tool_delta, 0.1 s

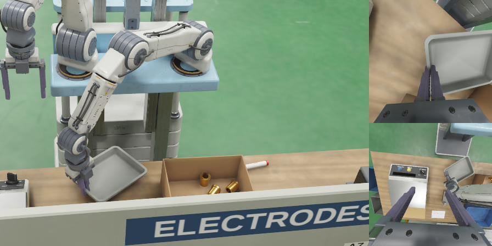R -318 1078 1271, 0 100 0, 98 0 18, 80. L -163 1444 1268, 11 99 13, 67 -17 72, 2. Camera 1485, 7 67 74, 100 -10 0

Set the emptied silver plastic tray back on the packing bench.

R500500500 L501495523497500499498
